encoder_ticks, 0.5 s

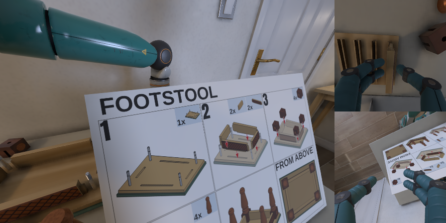R joints 88 90 -54 119 112 -101 -36, 354 -303 1112, 0 -1 -100, 0 100 -1, 51, tips 0 -35 145, 12 33 146, -12 33 146. L joints 82 22 -75 61 -101 80 -15, 533 23 823, 0 0 -100, 34 -94 0, 22, tips 0 20 145, 12 -19 146, -12 -19 146. Torso joints 483. Base. Head 0 28. Camera 199 0 1067, 88 0 -47, 0 -100 0
3048,3067,1436,3404,3320,894,1639,51,0,-35,145,12,33,146,-12,33,146,2985,2296,1196,2738,903,2960,1880,22,0,20,145,12,-19,146,-12,-19,146,483,0,0,2048,2048,2367

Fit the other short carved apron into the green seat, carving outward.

3048,3067,1436,3404,3320,894,1639,51,0,-35,145,12,34,146,-12,34,146,2979,2291,1193,2731,900,2952,1878,14,0,16,145,12,-15,146,-12,-14,146,483,0,0,2048,2049,2366
